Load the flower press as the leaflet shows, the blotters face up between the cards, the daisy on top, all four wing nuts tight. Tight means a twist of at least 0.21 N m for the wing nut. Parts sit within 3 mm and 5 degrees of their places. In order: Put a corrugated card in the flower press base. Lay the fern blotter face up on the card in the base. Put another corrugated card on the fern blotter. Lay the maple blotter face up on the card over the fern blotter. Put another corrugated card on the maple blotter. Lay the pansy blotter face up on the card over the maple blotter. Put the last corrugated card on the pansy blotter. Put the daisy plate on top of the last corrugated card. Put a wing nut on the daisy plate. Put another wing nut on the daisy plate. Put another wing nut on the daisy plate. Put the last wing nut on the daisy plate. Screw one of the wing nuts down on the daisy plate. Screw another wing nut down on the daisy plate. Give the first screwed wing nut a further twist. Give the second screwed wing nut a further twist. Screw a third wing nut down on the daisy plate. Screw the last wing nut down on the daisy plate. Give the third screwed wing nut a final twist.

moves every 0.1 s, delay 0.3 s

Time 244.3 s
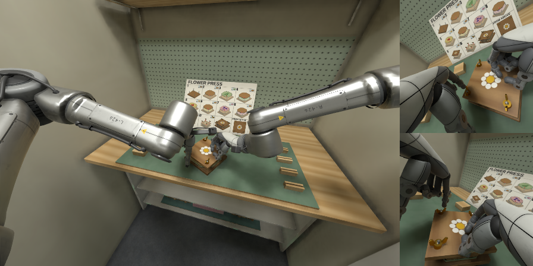C535 R515600355456589512472474592000t518542622i519565624m507547580r489543571e611512302 L489593351500600500507500400081t509510633i517373628m506453580r489457572e403528323 E501534

Rt495472505
Li500506502
Rt495472505 Li500502501
Rt495472505
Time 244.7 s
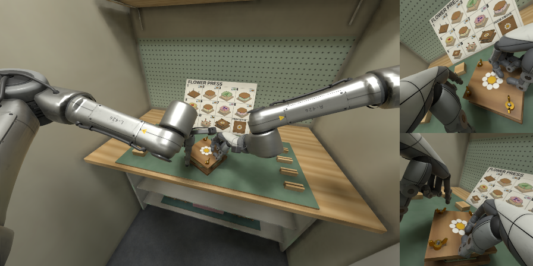C535 R515600355456589512472474592000t518541622i519565624m507547580r489543571e611512302 L489593351500600500507500400075t509510633i516384633m506453580r489457572e403528323 E501534

Rt495471505
hold
hold
Rt495472505
